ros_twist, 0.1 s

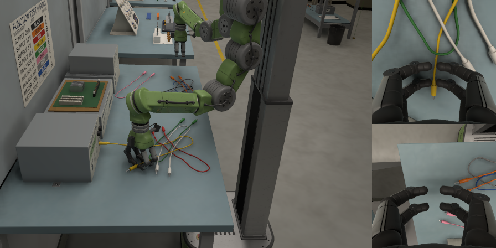R 250 -545 94, 0 0 -100, -1 100 0, 20, tips 18 -18 131, 18 18 130, -18 18 130, -18 -18 130. L 418 357 -3, 0 0 -100, -71 71 0, 7, tips 19 12 130, 18 -11 130, -18 -11 130, -18 11 130. Base. Camera 354 1445 781, -7 -87 -49, -100 5 5

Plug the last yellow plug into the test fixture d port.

right_twist: {linear: {x: 0.000, y: 0.000, z: 0.000}, angular: {x: 0.00, y: 0.00, z: 0.00}}
right_gripper: {position: 0.020}
right_thumb: {thumb_x: 0.000, thumb_y: 0.000, thumb_z: 0.000}
right_index: {index_x: 0.000, index_y: 0.000, index_z: 0.000}
right_middle: {middle_x: 0.000, middle_y: 0.000, middle_z: 0.000}
right_ring: {ring_x: 0.000, ring_y: 0.000, ring_z: 0.000}
left_twist: {linear: {x: -0.002, y: -0.003, z: -0.004}, angular: {x: 0.00, y: 0.00, z: 0.00}}
left_gripper: {position: 0.001}
left_thumb: {thumb_x: 0.000, thumb_y: -0.012, thumb_z: 0.003}
left_index: {index_x: 0.000, index_y: 0.020, index_z: 0.001}
left_middle: {middle_x: 0.000, middle_y: 0.019, middle_z: 0.002}
left_ring: {ring_x: 0.000, ring_y: 0.010, ring_z: 0.003}
cmd_vel: {linear: {x: 0.000, y: 0.000}, angular: {z: 0.00}}
